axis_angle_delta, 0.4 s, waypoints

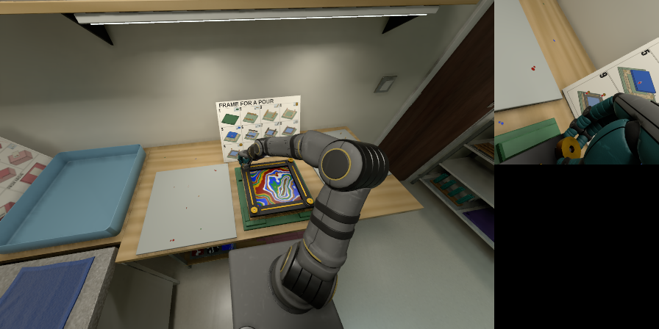R 516 81 71, -1 -1 -100, 88 48 -1, 16, tips 11 25 104, 20 54 105, 5 54 104. Base. Head -9 49. Camera 16 146 654, 65 -10 -75, -15 -99 0

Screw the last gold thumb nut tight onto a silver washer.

position: 0.0 0.0 0.2; rotation: 0.00 -0.02 -1.00 40.8; gripper: 0.1; thumb: 0.6 2.1 -0.8; index: -0.1 -1.0 -0.4; middle: 0.0 -0.8 -0.3
base: 0.0 0.0 0.0
head: 0.0 -0.1
